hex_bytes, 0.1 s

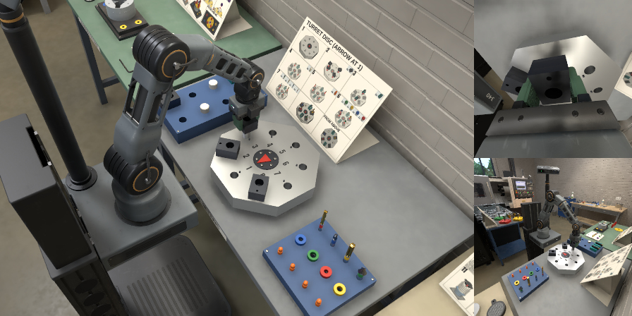R 45 1012 958, 0 100 0, 85 0 53, 48. Base. Camera 1153, 1 78 62, 100 -2 0

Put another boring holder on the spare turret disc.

8007FD822800800800985800800800
